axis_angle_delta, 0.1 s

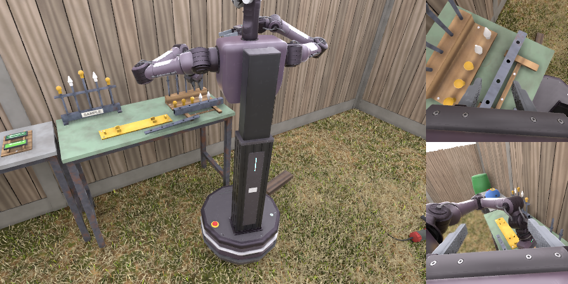R 316 59 1289, -1 98 -21, 100 -1 -10, 110. L 456 190 956, 33 -30 -89, -76 -65 -6, 54. Base. Camera -1142 411 1615, 81 -16 -56, -20 -98 0

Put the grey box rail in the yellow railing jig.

right position: 0.0 0.0 0.0
left position: 0.2 -0.4 -3.2; rotation: 0.19 0.24 -0.95 8.4
base: 0.0 0.0 0.0
